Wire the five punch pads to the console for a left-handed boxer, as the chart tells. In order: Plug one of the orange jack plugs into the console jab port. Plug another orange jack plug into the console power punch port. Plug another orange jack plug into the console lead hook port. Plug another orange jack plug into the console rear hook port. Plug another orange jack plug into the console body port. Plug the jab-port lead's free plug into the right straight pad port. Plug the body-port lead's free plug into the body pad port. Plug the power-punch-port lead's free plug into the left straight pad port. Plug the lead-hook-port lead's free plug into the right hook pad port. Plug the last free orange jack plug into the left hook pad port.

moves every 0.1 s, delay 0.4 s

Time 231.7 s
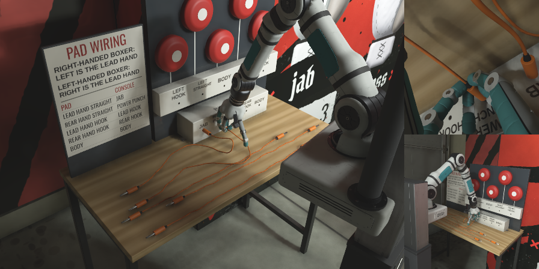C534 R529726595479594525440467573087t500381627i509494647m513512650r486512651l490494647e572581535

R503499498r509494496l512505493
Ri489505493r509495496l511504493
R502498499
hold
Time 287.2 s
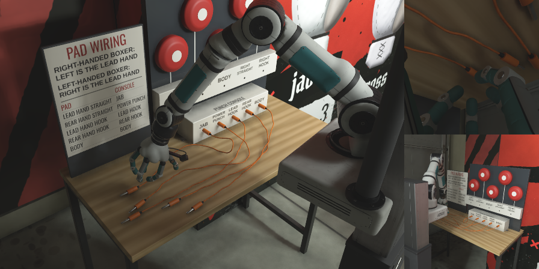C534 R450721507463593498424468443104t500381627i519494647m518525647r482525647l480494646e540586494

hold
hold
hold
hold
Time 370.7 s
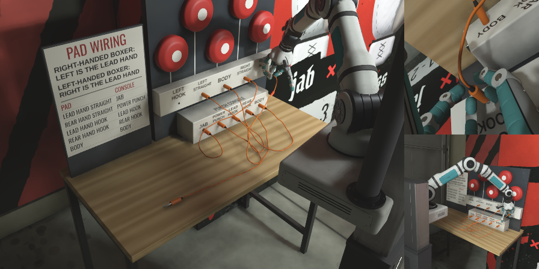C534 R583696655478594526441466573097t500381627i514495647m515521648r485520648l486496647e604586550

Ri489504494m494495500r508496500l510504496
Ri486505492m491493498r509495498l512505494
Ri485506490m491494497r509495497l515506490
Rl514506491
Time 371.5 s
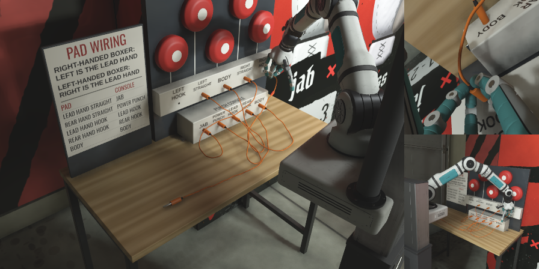C534 R583695655478594527441465573092t500381627i509497648m513516652r486517652l491497648e604586550

R492497508i495502497l504502497
R491498510i493505494m492497497r509498497l505505496
R490498512i491509493m492500498r508500498
R489498512i489515491m491499498r509500498l505508496
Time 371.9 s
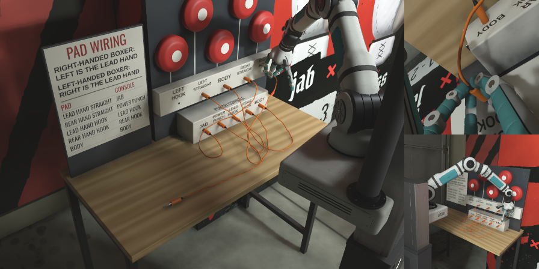C534 R583695655478594526441466573090t500381627i509495648m513514651r486515651l491495648e604587550

R490498511i489516491l505508496
R495499505i489516491m491498497r510499497l505505496
R498499501
R501499498
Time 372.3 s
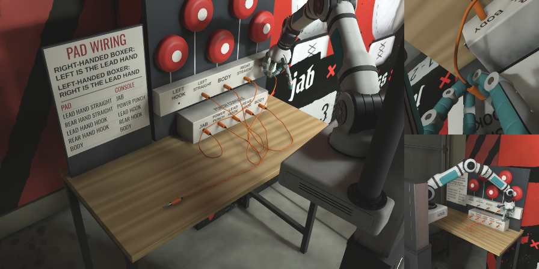C534 R581695658478594525441467573087t500381627i509493647m513512650r486513650l490492648e603590552

R503500495
R505500493
Rm491494496r511495496
Rr512492495l505500497
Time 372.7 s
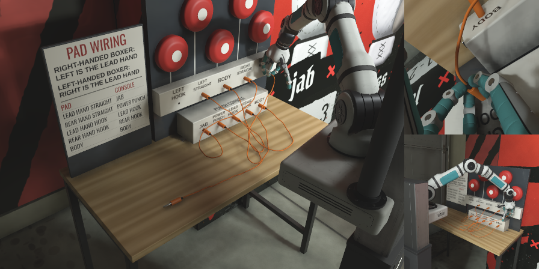C534 R581695658478594526441466573089t500381627i509495647m512513650r485514651l489494647e603589552

Ri489507492r513491494l505500497
Ri489508492m491494496l505501497
Ri505500500m505507501r498503500l493498501
Ri507496501m504507500r496507500l493497500
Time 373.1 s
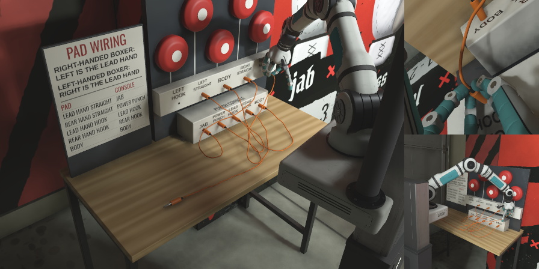C534 R581695657478594526441466573091t500381627i508501646m512515651r485517652l490497647e603587551

R501498498i506494501
Ri506494500m504507499r497507499l493497500
Ri507496500m504506499r498504499l496498500
Rr499503498l498499500
Ri504498501m501502498
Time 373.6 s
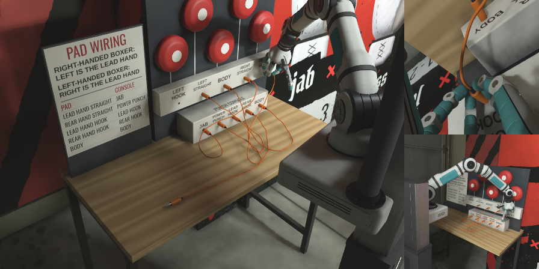C534 R582695656478594526441466573099t500381627i513499646m516520651r482522652l484495646e604587551

Rr500500498
Rm499500498r501499498
Rm499500498r501499497
hold
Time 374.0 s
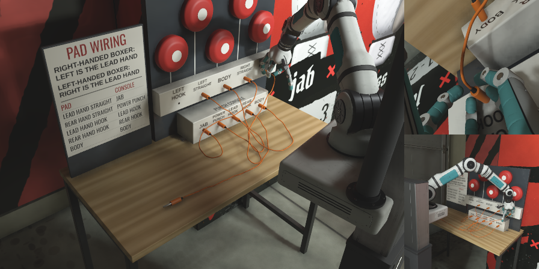C534 R582695656478594526441466573106t500381627i519495646m519525650r481526650l481494646e604587551

Rm500500499r500500499
hold
R500497498
R502488494
R501479487500499500500
R490481471501494499500
R477490455501489498500
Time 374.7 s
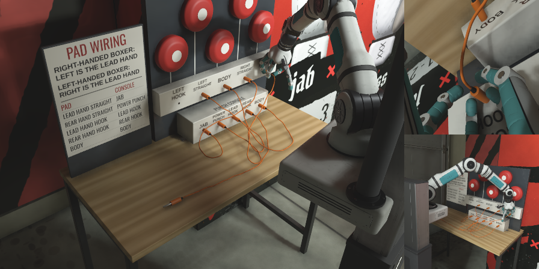C534 R582695656478594526441466573104t500381627i520494646m518525647r482525647l481494646e604587550

R468497446501487497500
R465501443501487497500
R465503442501486497500
R465503442501486497500
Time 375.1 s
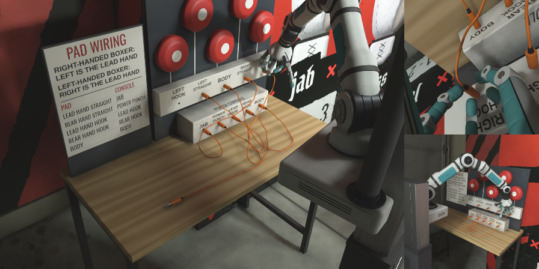C534 R577689645477594525434466567104t500381627i520494646m518525647r482525647l481494646e602577542

R465502443501486497500
R465503443500486497500
R465504443500485498500
R465505443501485498500
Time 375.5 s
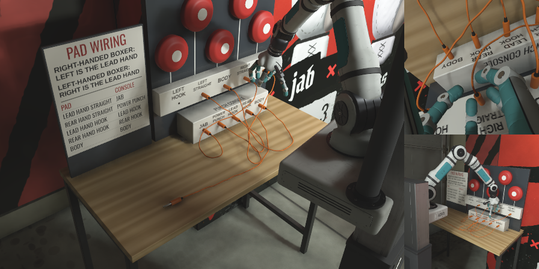C534 R562690619477594523420468551104t500381627i520494646m518525647r482525647l481494646e597566528

R466507443501486498500
R466508444500486498500
R466509444500485499500
R466510444500485499500
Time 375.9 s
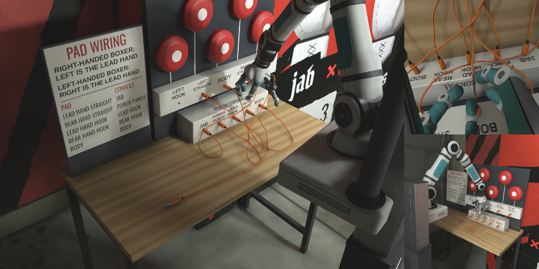C534 R545692591476595519409471529104t500381627i520494646m518525647r482525647l481494646e592560517

R466511445500486500500
R466512445500486500500
R466514444500485500500
R466515445500485500500
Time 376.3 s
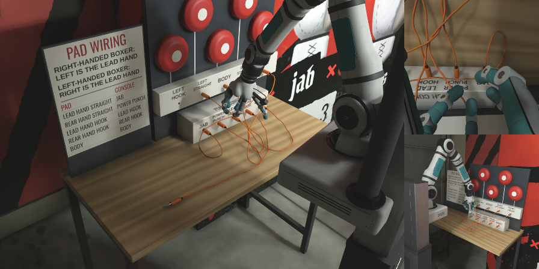C534 R531696569475596516404473511104t500381627i520494646m518525647r482525647l481494646e587558508

R466516446500486500500
R466516446500486501500
R466517445500485501500
R466517446500485501500
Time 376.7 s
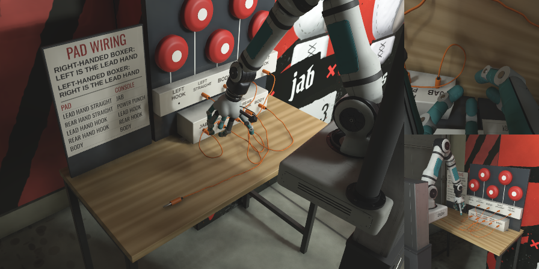C534 R514704542473596510404475487104t500381627i520494646m518525647r482525647l481494646e578559503

R466517446499485501500
R466517447499485501500
R467516450500486501500
R470514454500488501500
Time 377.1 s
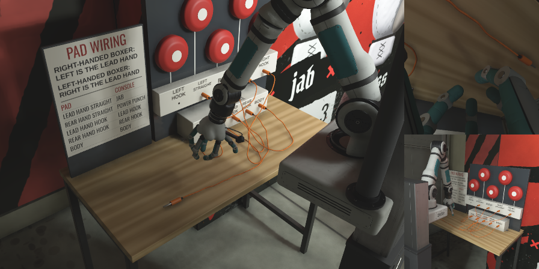C534 R501711520471596506409475468104t500381627i520494646m518525647r482525647l481494646e566563497

R477510464499491501500
R485506476499494500500
R492502489
R497499497500499501500
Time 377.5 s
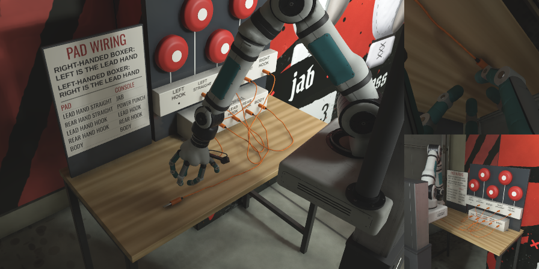C534 R486720496470596499418474448104t500381627i520494646m518525647r482525647l481494646e554570489

hold
hold
hold
hold
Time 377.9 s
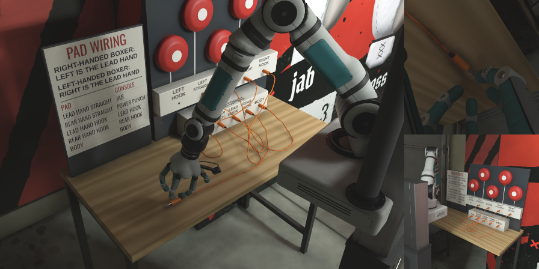C534 R483721491471596498420474445104t500381627i520494646m518525647r482525647l481494646e551572486

R502499501
R503499502
hold
hold
hold
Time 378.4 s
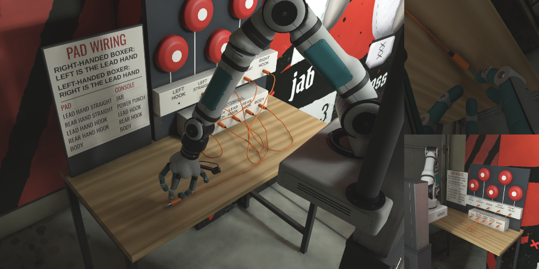C534 R483721491470595498421474445104t500381627i520494646m518525647r482525647l481494646e551572486

R504507506499499494500
R508516513500498488500
R510523520500498484500
R511527522501498482500
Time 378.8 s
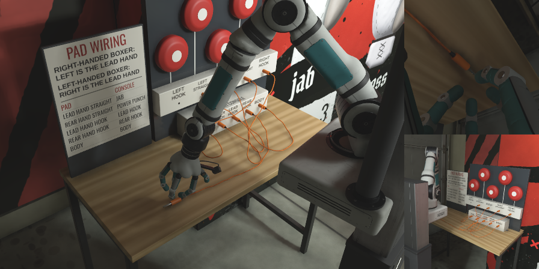C534 R483721492470595498421474445104t500381627i520494646m518525647r482525647l481494646e551572486

R508525516501498488500
R504519506500499495500
R503510500
hold
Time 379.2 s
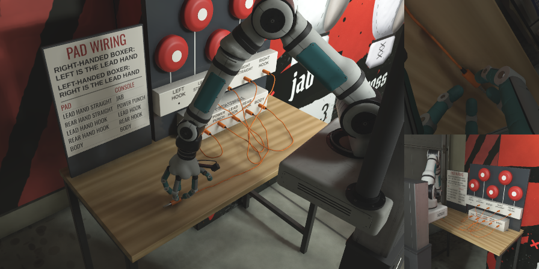C534 R488732500495600498419494442104t500381627i520494646m518525647r482525647l481494646e544580491

hold
hold
Ri493502500m495493501r505494501l507502500
Rm496494501
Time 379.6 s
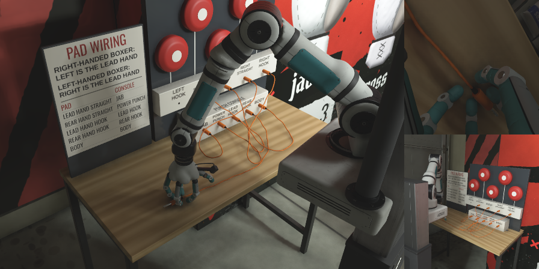C534 R488736501497600497419496442104t500381627i520494646m518525647r482525647l481494646e540585492

Ri493502500m496494501r505494501l507502500
Rm495493499r505493499
Rm493492498r506491498
Rm492492497r507491497
Ri499500500m489492495r510491495
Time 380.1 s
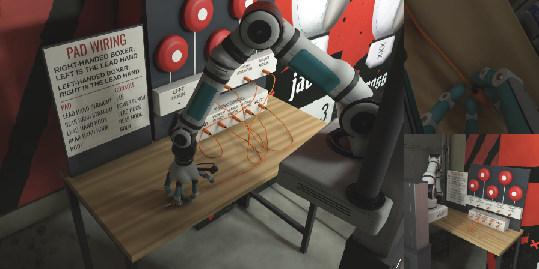C534 R488736501497600497419496442096t500381627i514496647m515520648r485520648l486495647e540585492

Rm487493494r513492493
Rm485496493r515496493
Rm485500494r515500494
hold
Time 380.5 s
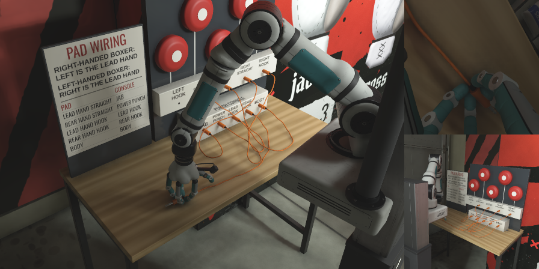C534 R488736501497600497419496442089t500381627i512496647m513514648r486513648l488496646e540585492

hold
hold
hold
R501498500
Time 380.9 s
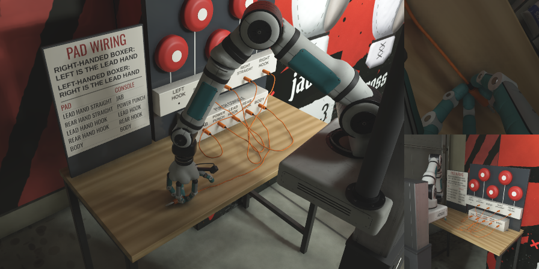C534 R488736501497600497419496442087t500381627i512496647m513512646r486512646l488496646e540585492

R501496500
R501490501
R502484501
R502479500
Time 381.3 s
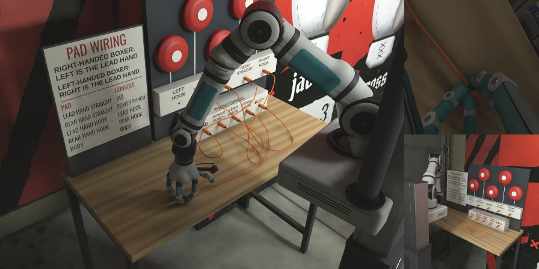C534 R488736501497600497419496442088t500381627i512496647m513513646r486513646l488496646e540585492

R502478500
R502486500
hold
hold
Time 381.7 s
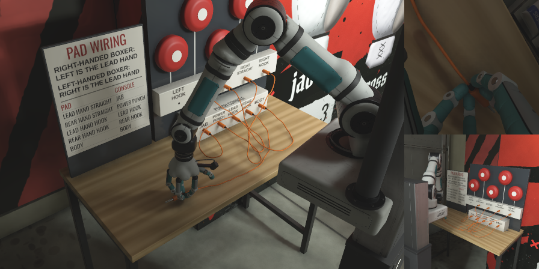C534 R488730501497600497419496442088t500381627i512496647m512513646r486513646l488496646e543581492

hold
R502491508500506502500
R503482516500512504500
R504474525500518507500
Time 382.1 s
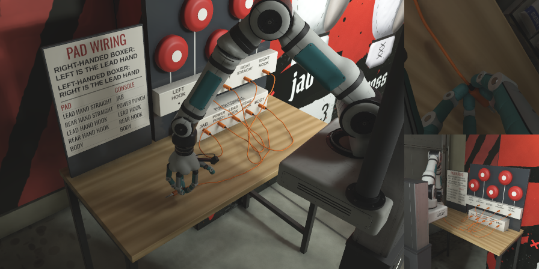C534 R489727501497600497419496442088t500381627i512496647m512513646r486513646l488496646e545579492

R504469531500523508500
R504466536500526509500
R504465539501528509500
R504466540500529509500
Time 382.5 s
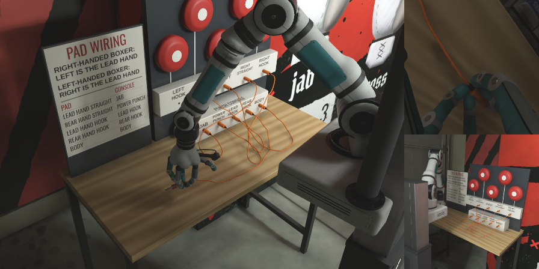C534 R489719509489599499409489460088t500381627i512496647m513513646r486513646l488496646e551574494

R505468540500529508500
R504472541500530508500
R504475542499530507500
R504480544498530505500
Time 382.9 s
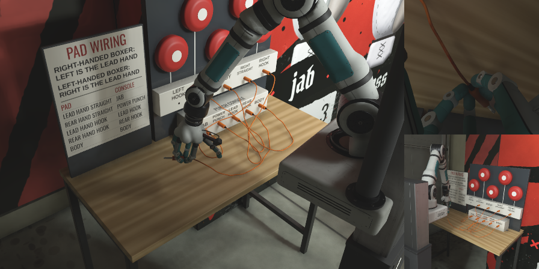C534 R490706524478597505403478496088t500381627i512496647m512513646r486513646l488496646e563565497

R504485545498530504500
R504490545497528501500
R504493545495526498500
R503498541492520492500
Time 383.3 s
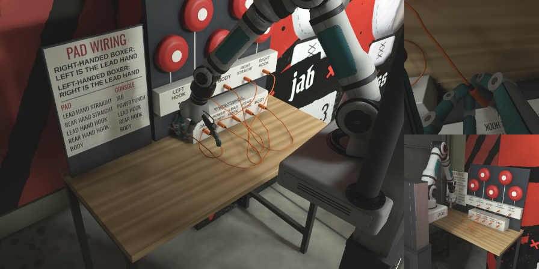C534 R490695543472595514414469540088t500381627i512496647m512513646r486513646l488496646e570562500

R503502534489512488500
R502504525490507489500
R503503516493504492500
R503500507496501495500
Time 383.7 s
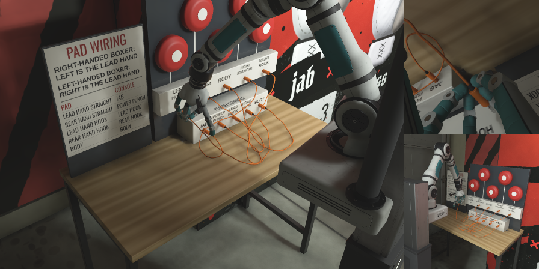C534 R492692563483597515434477571088t500381627i512496647m512513646r486513646l488496647e567566508

R502499502
R501499500501500500500
hold
hold
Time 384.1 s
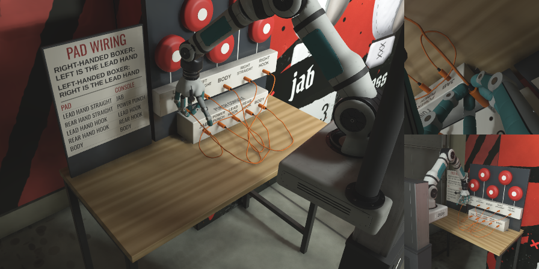C534 R493694570497600504437495578088t500381627i512496647m512513646r486513646l488496647e562574516

R503500505499500500500
R505500511
R504500512499500500500
R501499510
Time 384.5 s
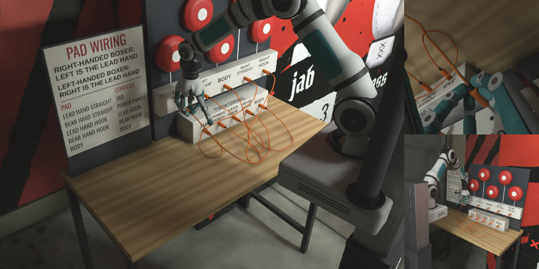C534 R492694570497600505437494577088t500381627i512496647m512513646r486513646l488496647e561574515

R499499508
R498500506501499501500
R498500504505499504500
R499500503509500508500
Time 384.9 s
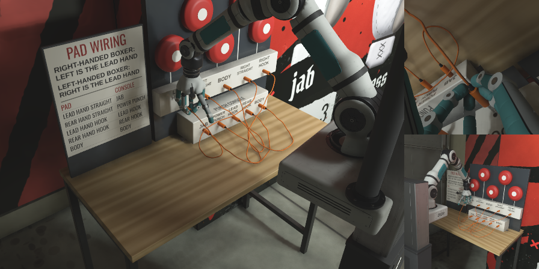C534 R493694575497600504437495578088t500381627i512496647m512513646r486513646l488496647e561576518

R499500503511500509500
R499500504511500509500
R498500504510500509500
R497500505509500508500
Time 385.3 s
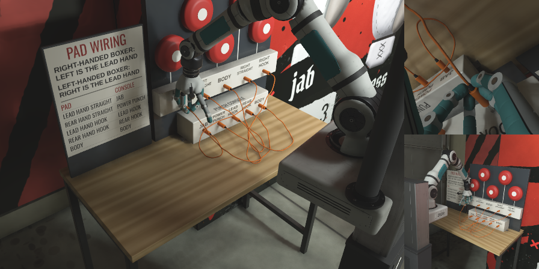C534 R492695577491599510437486576088t500381627i512496647m512513646r486513646l488496646e562574517

R499500502
R501500499
hold
hold
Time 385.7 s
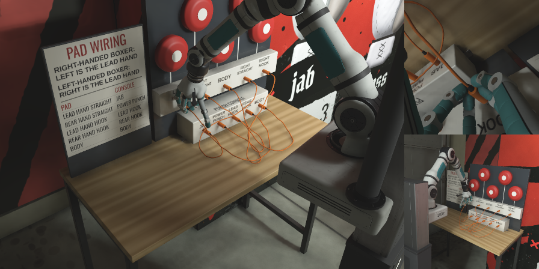C534 R490696579478594525440467573086t500381627i512496647m512512646r486511646l488495647e565571514

R502498499
hold
hold
R502499500
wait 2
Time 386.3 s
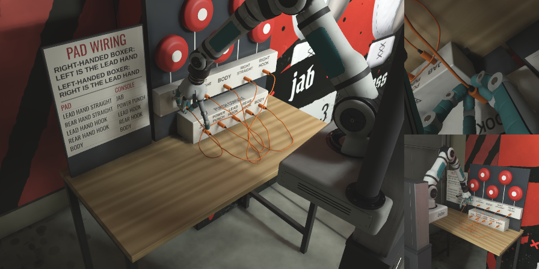C534 R490696578478594526440466573087t500381627i512496647m512513646r486512646l488496647e565570514

hold
Ri507498500m504506499r496506499l493498500
hold
R502498500i507498500m504506499r496506499l493498500
Rm504506499r496506499
Rm504508501r496508501
Rm502506502r499506502
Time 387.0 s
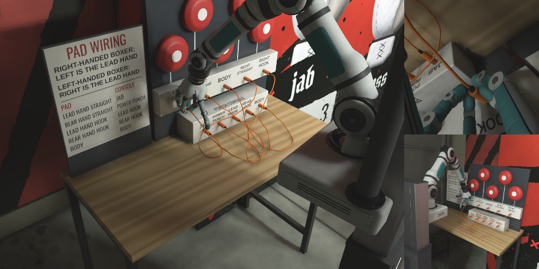C534 R490696578478594526440466573092t500381627i515495647m514516645r484515645l484495646e565570514

hold
hold
Rr501500500
Rr501500500
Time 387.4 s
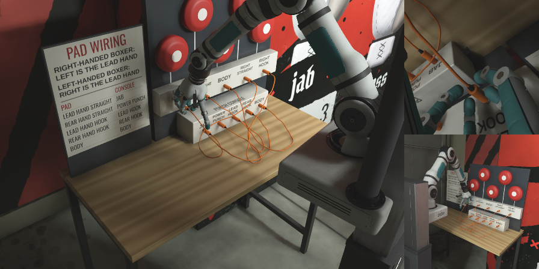C534 R491696578478594526440466573103t500381627i519494647m518523645r480523645l481493646e565570514

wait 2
Ri493502500m495494501r505494501l507503500
hold
Ri493502500m495494501r505494501l507503500
Ri492503499m495494500r505494500l507502499
Ri492503498m495494500r505494500l508502498
Rm495494500r505494500
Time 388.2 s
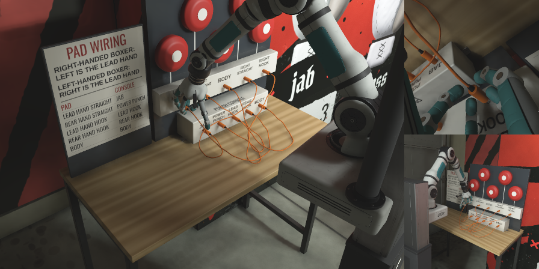C534 R491696578478594526440466573099t500381627i515495647m516522648r484521648l484495647e565570514

Ri492503496m495494500r506495500l509503497
Ri488504494
Ri487505493m493493498r509494498l510504496
Ri486505492l512505494
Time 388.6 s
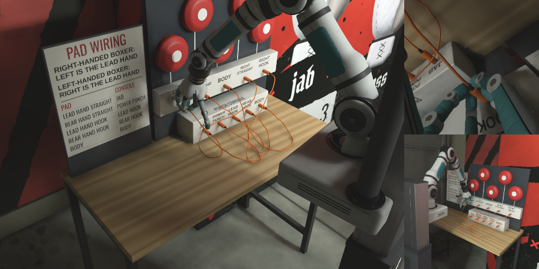C534 R491695579478594526440466573093t500381627i510496648m513517650r486518650l489496647e565570514

Ri485506490l515506491
R501501500500500500500
hold
hold
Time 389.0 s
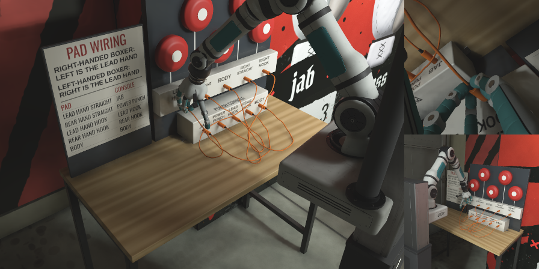C534 R491695578478594526440466573091t500381627i509497648m513516651r486517652l490496649e565570514

R499500504
R496499508
R493498510i496502497l505502496
R491498512i494505496m493498498r508498498l504505496
R490499514i494507496m494501499r507501499l504508496
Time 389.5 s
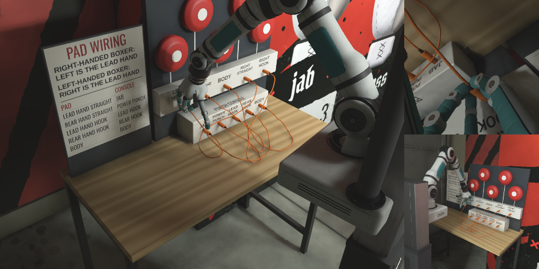C534 R491695579478594526440466573091t500381627i509496648m513515651r486516652l490496648e565570514

R490499515i494509496m493500498r508500498l505509496
R490499514
R492500512
R495501508
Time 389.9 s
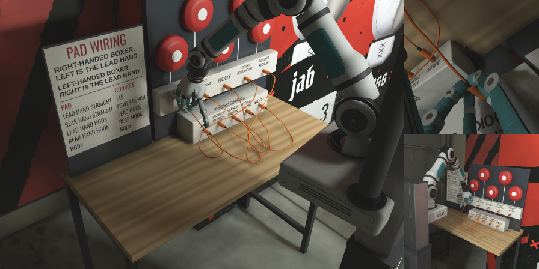C534 R489695580479595525440467573085t500381627i509490648m513509649r486511650l490489648e564572515

R498501504
R501502501
R502502499
hold
